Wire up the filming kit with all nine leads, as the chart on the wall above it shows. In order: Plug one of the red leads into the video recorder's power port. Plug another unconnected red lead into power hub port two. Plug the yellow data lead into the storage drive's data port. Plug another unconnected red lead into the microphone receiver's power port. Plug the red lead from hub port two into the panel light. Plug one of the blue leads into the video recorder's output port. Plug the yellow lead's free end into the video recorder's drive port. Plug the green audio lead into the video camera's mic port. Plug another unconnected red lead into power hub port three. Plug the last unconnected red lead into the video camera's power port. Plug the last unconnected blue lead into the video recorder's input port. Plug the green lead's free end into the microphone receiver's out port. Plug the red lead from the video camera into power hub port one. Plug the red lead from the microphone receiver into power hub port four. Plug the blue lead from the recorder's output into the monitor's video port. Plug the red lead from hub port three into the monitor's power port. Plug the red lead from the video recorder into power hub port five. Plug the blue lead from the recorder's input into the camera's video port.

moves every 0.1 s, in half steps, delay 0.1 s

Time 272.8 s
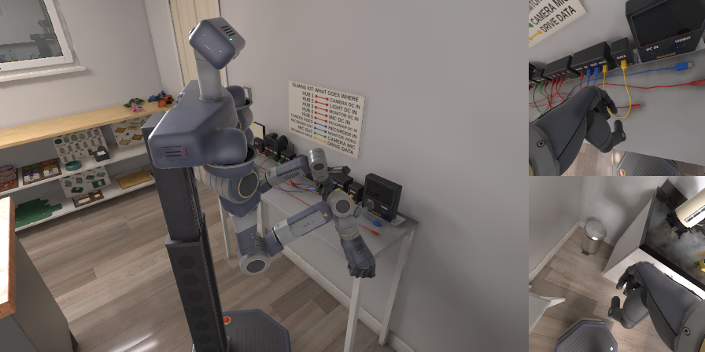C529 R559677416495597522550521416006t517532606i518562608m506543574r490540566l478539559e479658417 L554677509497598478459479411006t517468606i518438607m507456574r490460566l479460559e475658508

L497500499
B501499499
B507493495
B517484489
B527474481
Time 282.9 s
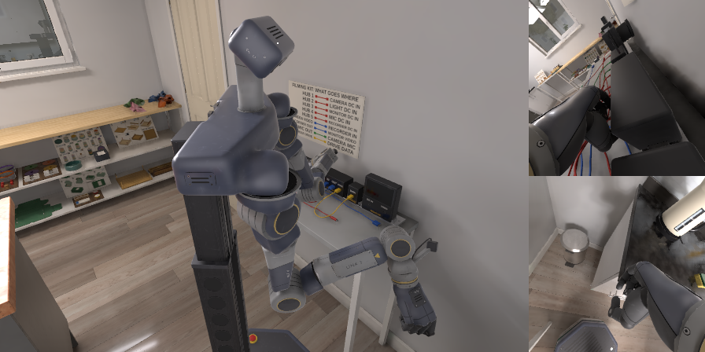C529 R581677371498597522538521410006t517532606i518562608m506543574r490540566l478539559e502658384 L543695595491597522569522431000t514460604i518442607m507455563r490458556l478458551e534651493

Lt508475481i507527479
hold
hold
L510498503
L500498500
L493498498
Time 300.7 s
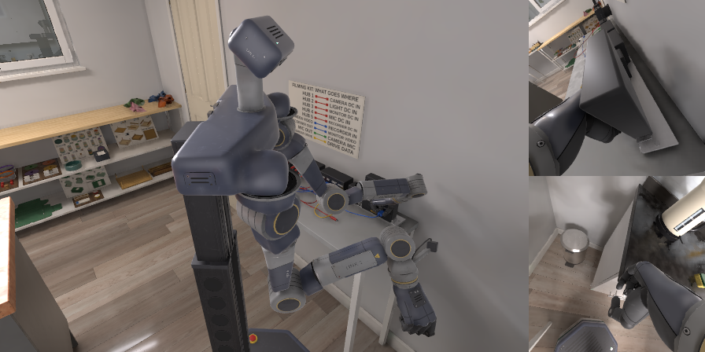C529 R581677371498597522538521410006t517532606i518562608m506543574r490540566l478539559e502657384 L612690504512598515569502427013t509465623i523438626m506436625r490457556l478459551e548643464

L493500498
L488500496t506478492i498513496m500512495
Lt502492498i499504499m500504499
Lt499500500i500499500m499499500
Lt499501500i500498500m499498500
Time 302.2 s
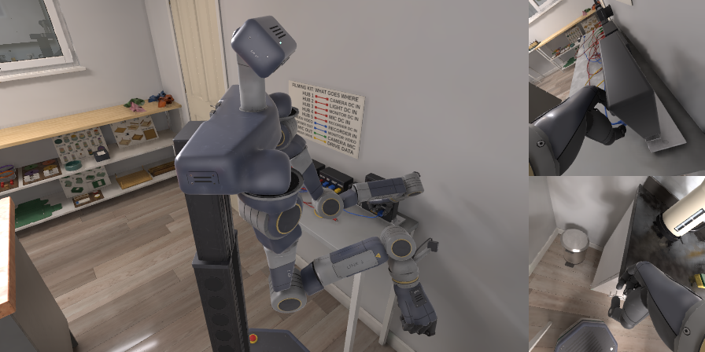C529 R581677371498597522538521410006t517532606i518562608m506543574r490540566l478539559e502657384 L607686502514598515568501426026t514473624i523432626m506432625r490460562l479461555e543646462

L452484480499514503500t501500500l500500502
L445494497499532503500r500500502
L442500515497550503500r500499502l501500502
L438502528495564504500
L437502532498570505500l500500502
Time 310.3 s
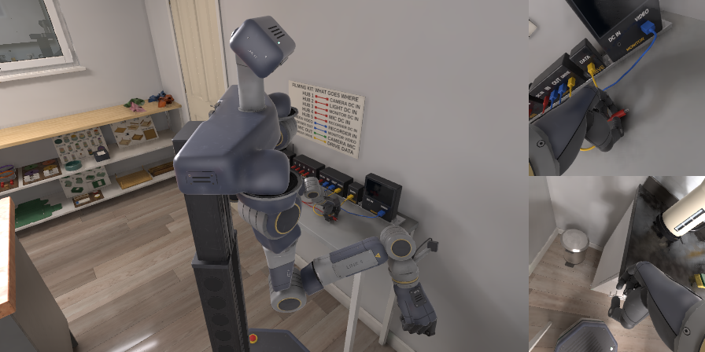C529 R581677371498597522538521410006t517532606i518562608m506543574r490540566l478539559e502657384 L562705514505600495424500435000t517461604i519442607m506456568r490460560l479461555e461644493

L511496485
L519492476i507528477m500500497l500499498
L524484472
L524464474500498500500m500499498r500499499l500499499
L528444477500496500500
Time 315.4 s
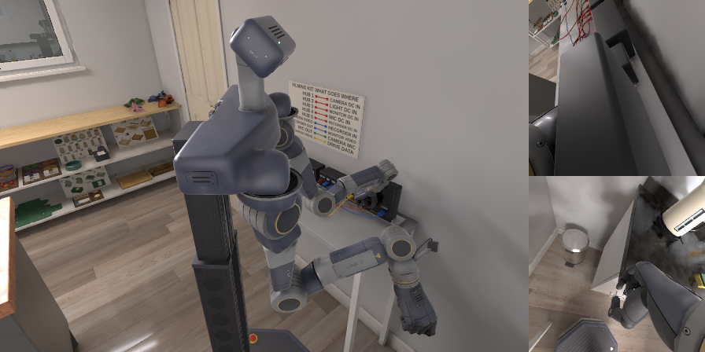C529 R581677371498597522538521410006t517532606i518562608m506543574r490540566l478539559e502657384 L601694517524597491571476434000t514459604i518441608m506455563r490458556l478458551e537650471

Lt499500499i500499500r500501500
Lt499501500i499498500r500501500
Lt499502499i499497499
L495498498t500503499i500497499
hold
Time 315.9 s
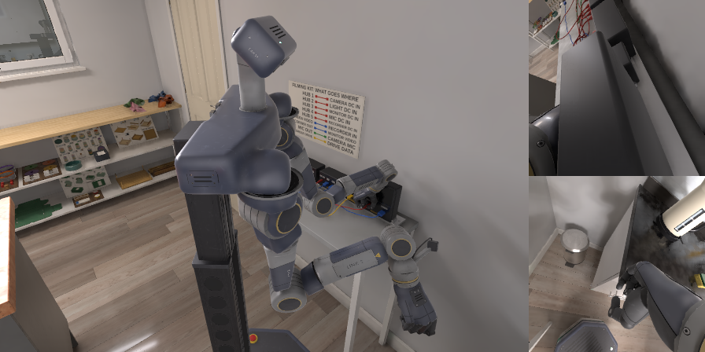C529 R581677372498597522538521410006t517532606i518562608m506543574r490540566l478539559e502657384 L600695517524597491571476433001t513462604i518438608m506455563r490458556l478458551e536651471

Li500499500
L497498499t502503502i500502501m500501505r500501502l500501503
L496492500t503503502m500502507r500501506
L490482497t503503502i500501500m500502508r500501505l501503504
L478472487m500500505l501502503
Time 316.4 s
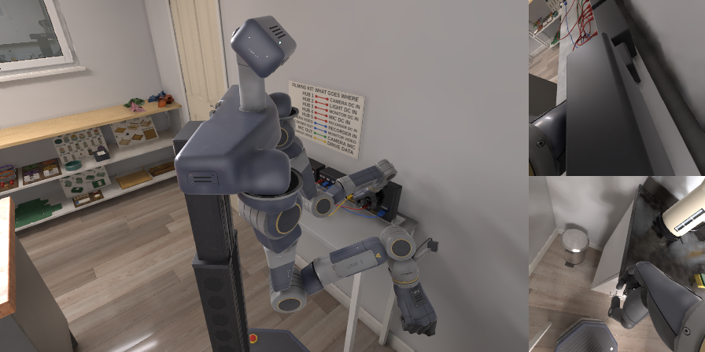C529 R581677371498597522538521410006t517532606i518562608m506543574r490540566l478539559e502657384 L599693517524597491571476433004t515467605i518438608m506457569r490460560l478460554e536651471

L466466478500502500500r500500502
L458470469500506500500m500499502r500500502l500500502
L457480460500514500500t501501500r500500502
L465484451501532502500m500500502r500500502l501500502
L475484443499552503500r500500502l501500502
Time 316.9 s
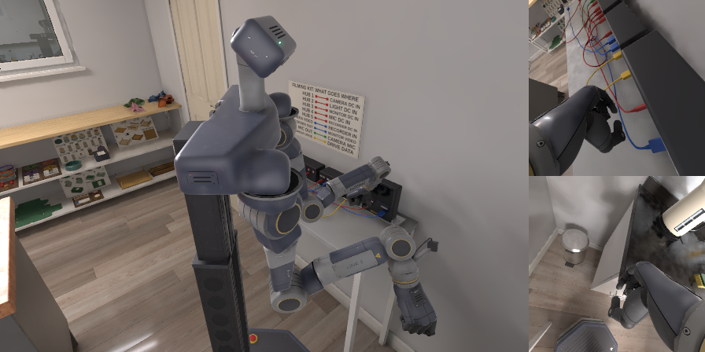C529 R581677371498597522538521410006t517532606i518562608m506543574r490540566l478539559e502657384 L590686508523597489565476428006t517468606i518437608m506456573r490460564l478461558e527654470

L480484435499564503500r500500502
L480482430501570502500
L482482430501572502500
L482482428501574502500
L480482429500574500500
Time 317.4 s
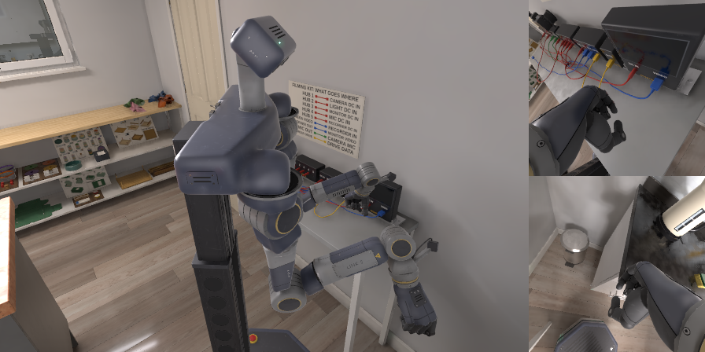C529 R581677371498597522538521410006t517532606i518562608m506543574r490540566l478539559e502657384 L585682490510597479509478403006t517468606i518437608m506456574r490460566l479461559e511658473

L480482430500572500500
L484482434501566502500
L486484441500560500500
L489488459500542500500
L492494478500522500500
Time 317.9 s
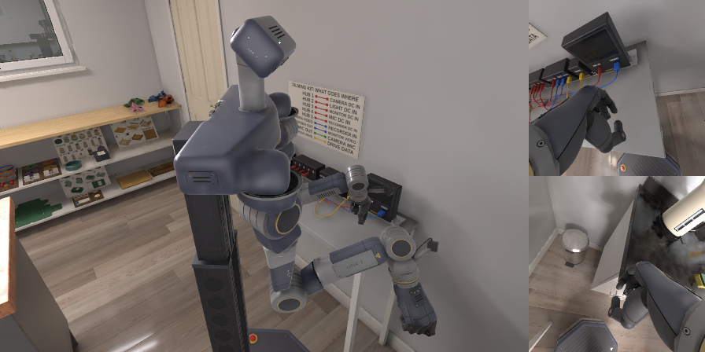C529 R581677371498597522538521410006t517532606i518562608m506543574r490540566l478539559e502657384 L580677472496597478451479416006t517468606i518437608m506456574r490460566l479461559e502659478

L496498491500508500500
L497498499
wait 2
L498500501
B500502502
B499507506
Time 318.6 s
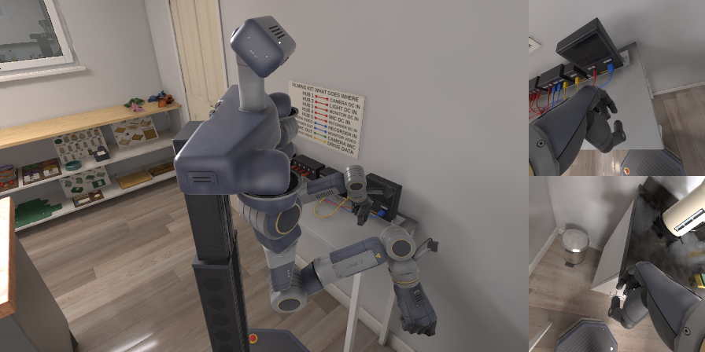C529 R581677371498597522538521410006t517532606i518562608m506543574r490540566l478539559e502657384 L580677470494598479446479419006t517468606i518437608m506456574r490460566l479461559e501659478

B498513511
B498518515
B498523519
B496528524
B495532528
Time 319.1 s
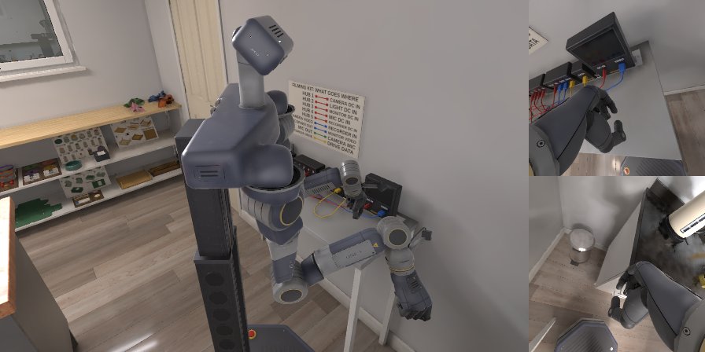C529 R583677384497597522542522412006t517532606i518562608m506543574r490540566l478539559e504657393 L577677482495598478449479416006t517468606i518437608m506456574r490460566l479461559e499659487

B495536531
B495541535
B493545539
B492549542
B492552545
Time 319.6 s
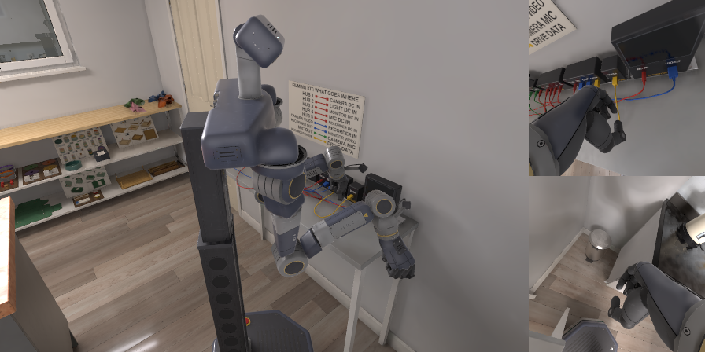C529 R587677418494597522553522418006t517532606i518562608m506543574r490540566l478539559e506657418 L568677515498598478460479411006t517468606i518437608m506456574r490460566l479461559e489659510

B492555548
B491558551
B490561553
B489564554
B489565556
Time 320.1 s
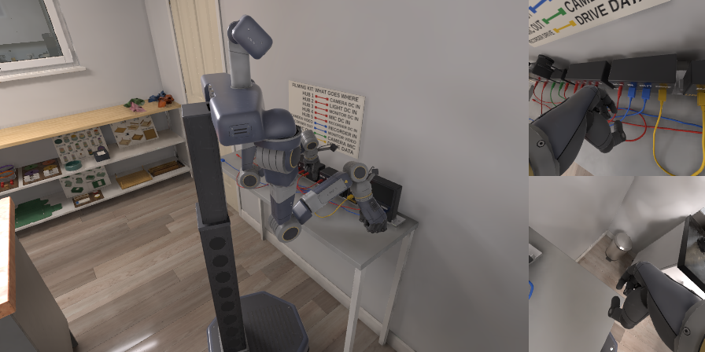C529 R583677470490597520567522429006t517532606i518562608m506543574r490540566l478539559e504657454 L547677562502598478478479405006t517468606i518437608m506456574r490460566l479461559e470659542

B489567558
B489568559
B489569559
B488569560
B488569560
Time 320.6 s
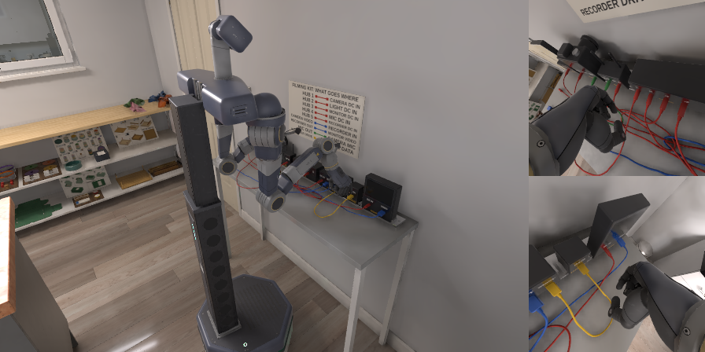C529 R566677529486597517581521446006t517532606i518562608m506543574r490540566l478539559e493657496 L510677611507597479499479402006t517468606i518437608m506456574r490460566l479461559e440659574

B489568560
B489568559
B489567558
B489566557
B489564555
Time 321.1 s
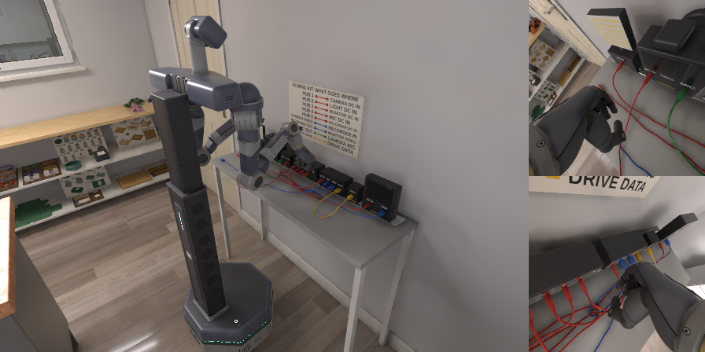C529 R536677585482597514591521465006t517532606i518562608m506543574r490540566l478539559e472657536 L463677651512597481522479405006t517468606i518437608m506456574r490460566l479461559e403659600

B490562553
B491559551
B491556549
B492553546
B493549543
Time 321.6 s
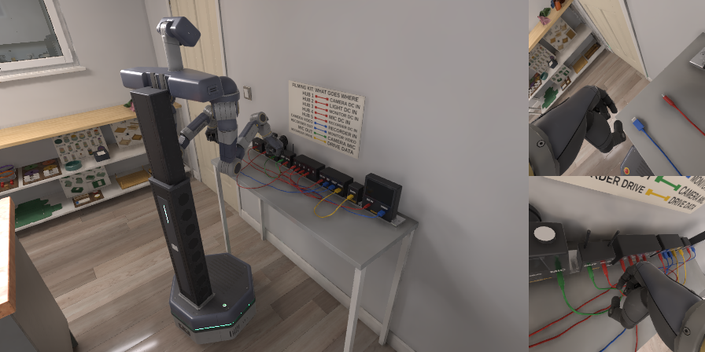C529 R499677627480598510596521485006t517532606i518562608m506543574r490540566l478539559e446657566 L414677677515597484540479411006t517468606i518437608m506456574r490460566l479461559e366659615

B493546540
B493542536
B495538532
B496533529
B496529525
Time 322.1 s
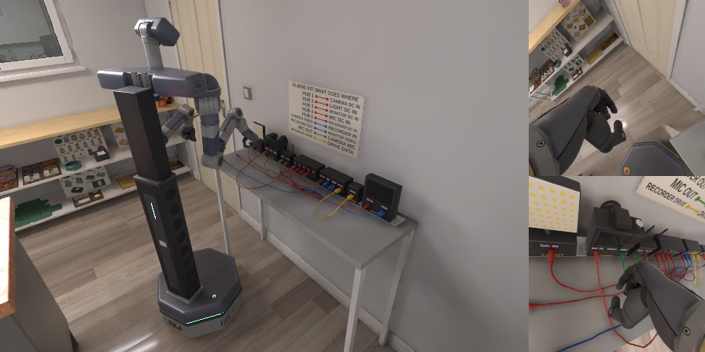C529 R467677652479598507598521499006t517532606i518562608m506543574r490540566l478539559e424657584 L376677690518597486553479418006t517468606i518437608m506456574r490460566l479461559e337659621

B497524520
B498519516
B498513512
B498508508
B500504503
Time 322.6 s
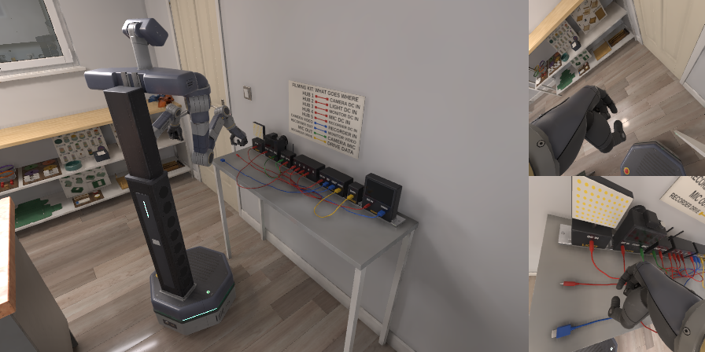C529 R450677663479598505598521506006t517532606i518562608m506543574r490540566l478539559e412657592 L356677694519597487559479422006t517468606i518437608m506456574r490460566l479461559e323659622

hold
hold
hold
hold
hold
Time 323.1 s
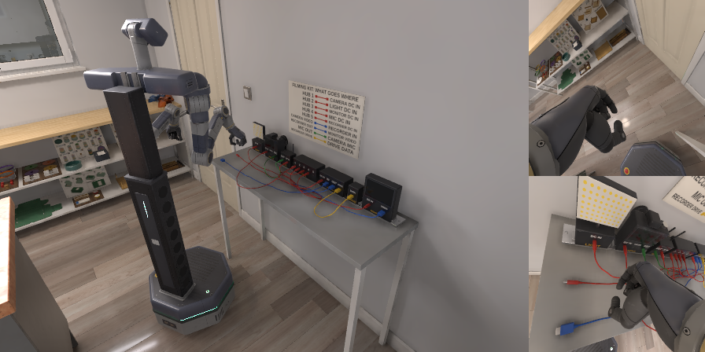C529 R449677664478597505597521507006t517532606i518562608m506543574r490540566l478539559e411657593 L355677694518598488559479422006t517468606i518437608m506456574r490460566l479461559e322659622

R497498510500490496500
R499500526501478491500
R499502549504462483500
R497506567507448478500
R497522565509450478500
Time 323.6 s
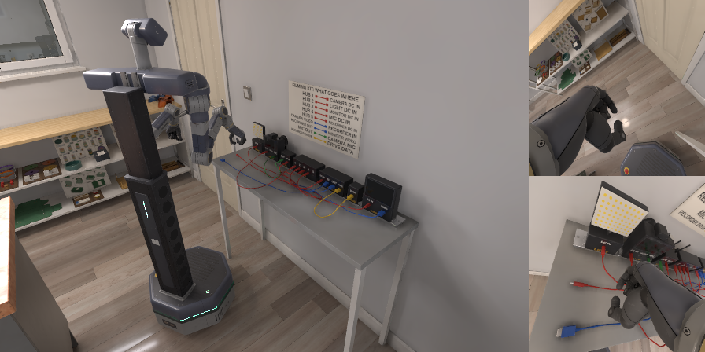C529 R449677670484599503596514523006t517532606i518562608m506543574r490540566l478539559e411657594 L355677694519598488559479422006t517468606i518437608m506456574r490460566l479461559e322659622

R498542552508458482500
R498560529507474489500
R499566509505488496500
R500550500
R499528498502500499500
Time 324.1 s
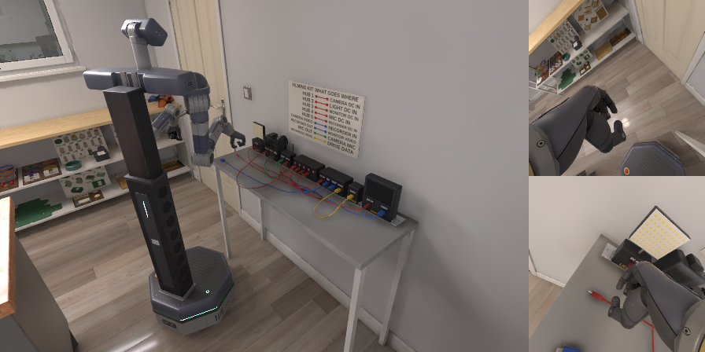C529 R449690682496600505585501553006t517532606i518562608m506543574r490540566l478539559e413658590 L355677694519597488559479422006t517468606i518437608m506456574r490460566l479461559e322659622

R499512498
R499504498
hold
hold
R496504506
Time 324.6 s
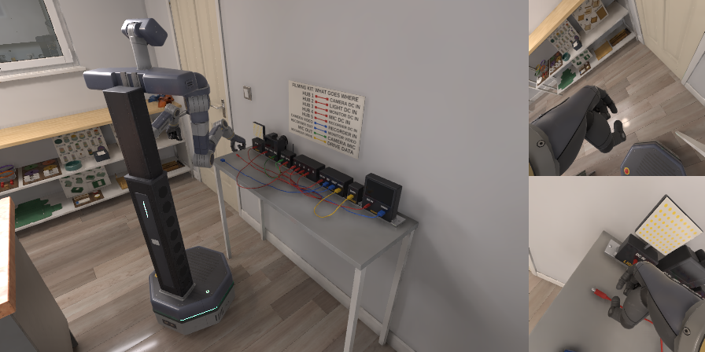C529 R449694682496600506585500553006t517532606i518562608m506543574r490540566l478539559e414658588 L355677694519597488559479422006t517468606i518437608m506456574r490460566l479461559e322659622

R492514512500498500500
R493528509
R495538504
R498540501
R499536498
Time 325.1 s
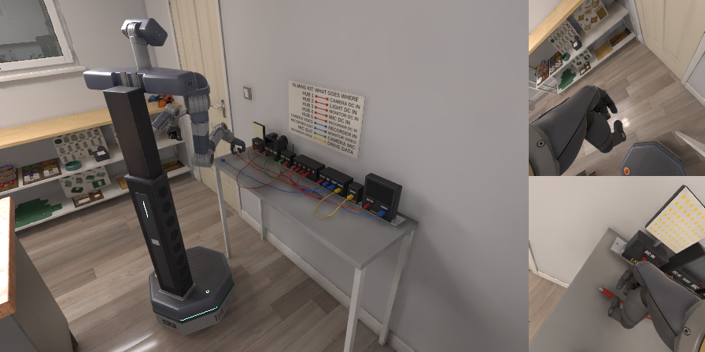C529 R447702684496600506584500554006t517532606i518562608m506543574r490540566l478539559e413658589 L355677694519597488559479422006t517468606i518437608m506456574r490460566l479461559e322659622

R501526497
R499512498t500504500i500495499
R499504498t500505500
Ri500495500
Rt500498500i500499500
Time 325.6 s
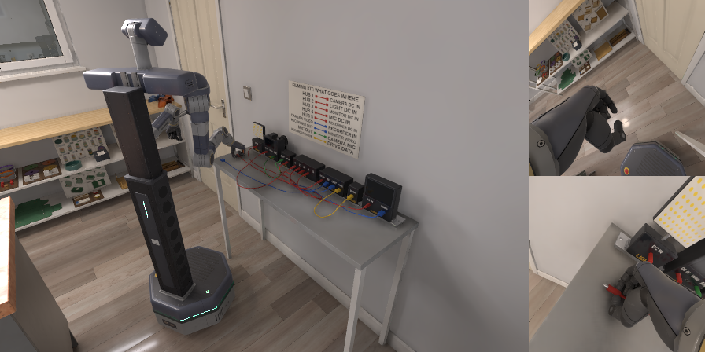C529 R447705684496600506584500554001t517535606i518559608m506543574r490540566l478539559e414658589 L355677694519597488559479422006t517468606i518437608m506456574r490460566l479461559e322659622

Rt501509494i502489494m500500499r500500499l500500499
Rt504521486i505479485m500500497r500500497l501500497
Rt505528479i506475479
Rt505526481m500500497r500500497l501501497
Rt504527481i506474480m500500497r500500497l501501497
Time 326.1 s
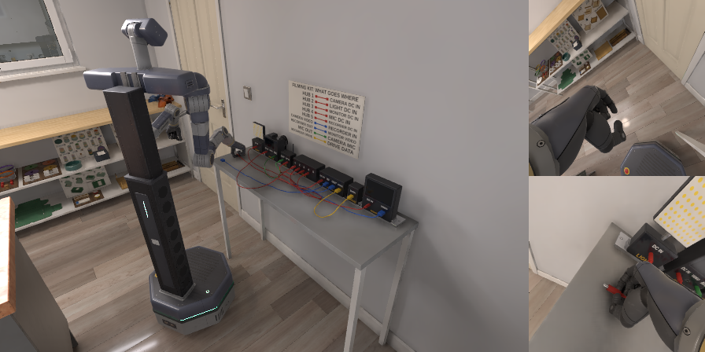C529 R447706684496600506584500554000t518538604i519557606m506543571r490540563l479539557e414658589 L355677694519598488559479422006t517468606i518437608m506456574r490460566l479461559e322659622

Ri506474479m500500497
Rm500500497r500500497l500500498
R499498498
R501486497m500500497r500501497l500500498
R504470494
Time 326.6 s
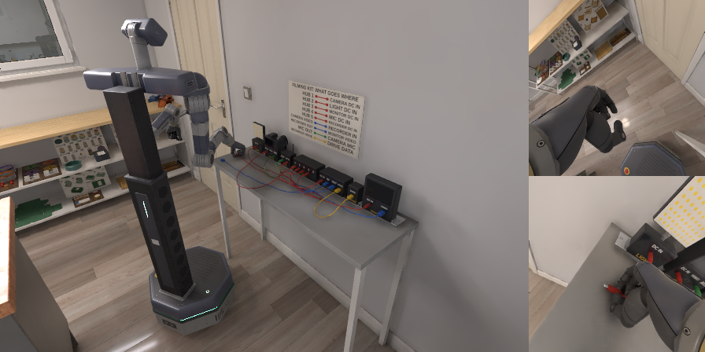C529 R447705684496600506584500554000t517538604i519557607m506543566r490540559l479540553e414658588 L355677694519597488559479422006t517468606i518437608m506456574r490460566l479461559e322659622

R516446475500504500500
R531428452500508500500m500501498r499501499l500501499
R551430425499520503500
R565446405498532505500
R570468397496538508500i507473478m500501499r500501499l500501499
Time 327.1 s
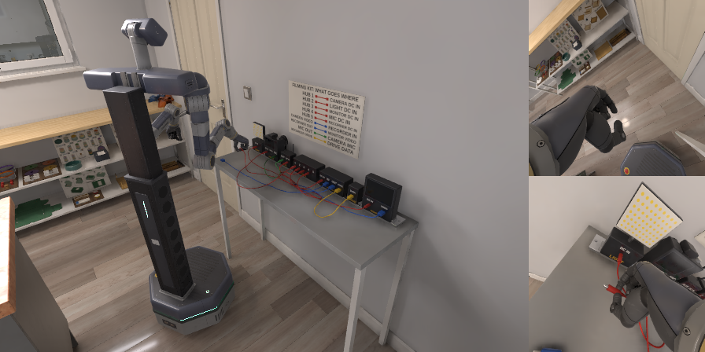C529 R456690672496600506590501544000t517538604i519558607m506544563r490542557l478541552e415659584 L355677694519597488559479422006t517468606i518437608m506456574r490460566l479461559e322659622

R571486394496542508500
R571496394496542508500
R571500394498542507500
R571500394498544507500
R571500394498544507500
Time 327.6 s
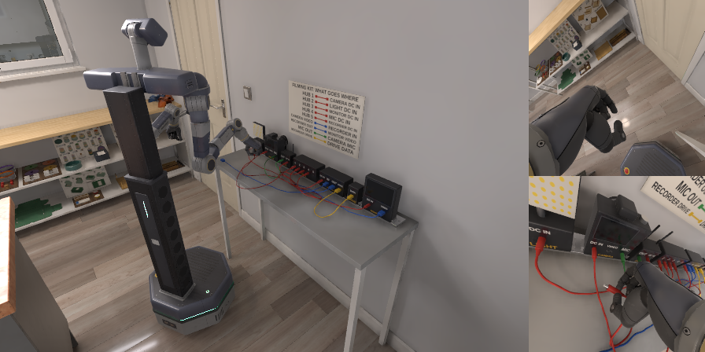C529 R476687643491599507599509506000t517538604i518558607m506545562r490542556l478542551e416658573 L355677694519597488559479422006t517468606i518437608m506456574r490460566l479461559e322659622

R570500395498544507500
R570498395500544506500
R570498397503542507500
R572500396503542507500
R572500396502544506500e512498596
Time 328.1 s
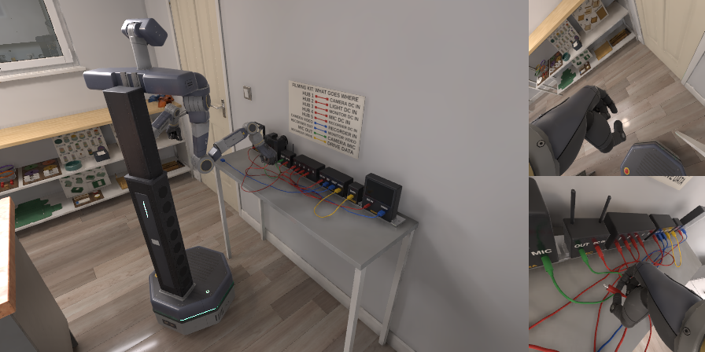C529 R496687615487598513592517466000t517538604i518558607m506545562r490542556l478542551e414658578 L355677694519598488559479422006t517468606i518437608m506456574r490460566l479461559e322659622

R570498395502544506500
R568500397502542506500
R570498397501542504500
R570498397501542504500
R566498403503540503500
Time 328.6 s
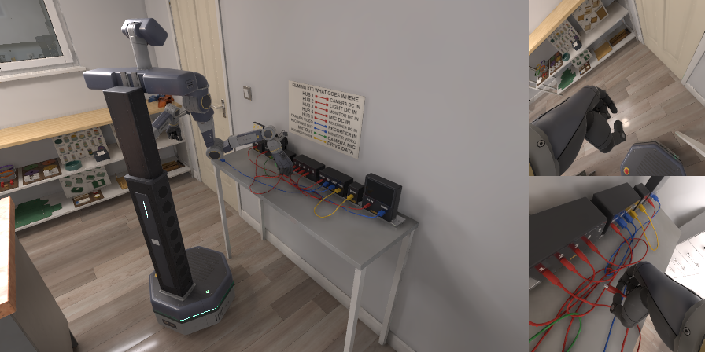C529 R516687587487597522569524432000t517539604i518558607m506545562r490542556l478542551e427654606 L355677694519597488559479422006t517468606i518437608m506456574r490460566l479461559e322659622

R553496425503532501500
R534496449500520500500
R516496475497510499500
hold
Rt505525482i507473477r500501500
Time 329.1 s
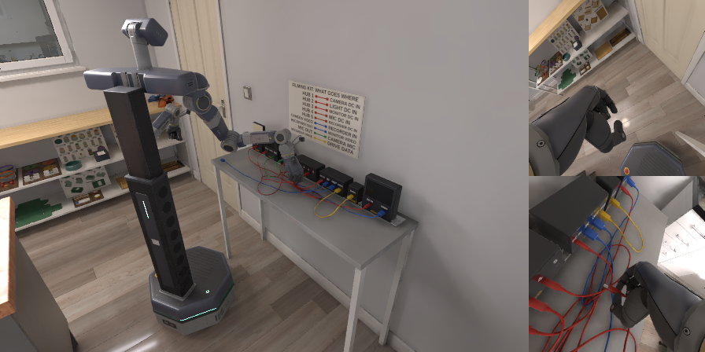C529 R526687572490596526553527420000t517539604i518558607m506545562r490542556l478542551e447647611 L355677694518598488559479422006t517468606i518437608m506456574r490460566l479461559e322659622

R498498501
hold
hold
R507504506500502500500
R516512513
R530520523500506500500
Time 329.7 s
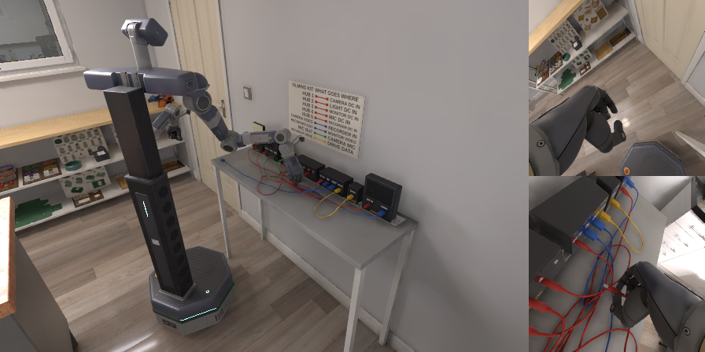C529 R527688573491596526553527419000t517538604i518557607m506545562r490543556l478542551e447646611 L355677694518598488559479422006t517468606i518437608m506456574r490460566l479461559e322659622

R540528532500508500500
R548526537498508501500
R551518539
R545508534500502500500
R538502528
